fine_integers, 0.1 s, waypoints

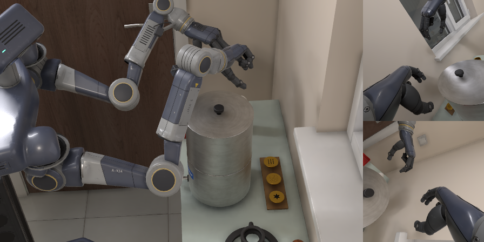R 653 -131 529, 56 -13 -82, 51 83 22, 52, tips 15 14 124, 24 80 125, 6 80 125, -10 40 66, -22 39 60. L 643 79 422, 26 -37 -89, -64 63 -44, 62, tips 15 -9 124, 24 -85 126, 6 -86 125, -10 -40 66, -22 -39 59. Base. Camera 161 -1295 1569, 18 70 -69, 95 -30 -5
65327,-13073,52860,7700,24075,637,5164,1504,1362,12431,2351,8017,12542,599,8034,12493,-966,4048,6612,-2167,3896,5996,64348,7908,42218,-11166,27398,-6829,6177,1513,-851,12443,2382,-8501,12561,581,-8554,12537,-1006,-3995,6564,-2155,-3921,5918,0,0,0

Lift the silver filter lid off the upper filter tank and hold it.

63546,-9933,48969,4899,24988,159,5124,1518,1411,12437,2364,7939,12552,596,8005,12516,-969,4054,6496,-2100,3895,5981,64411,7825,42240,-11309,27372,-6866,6194,1522,-783,12437,2382,-8429,12560,585,-8558,12535,-1010,-4007,6548,-2133,-3917,5908,2,34,0
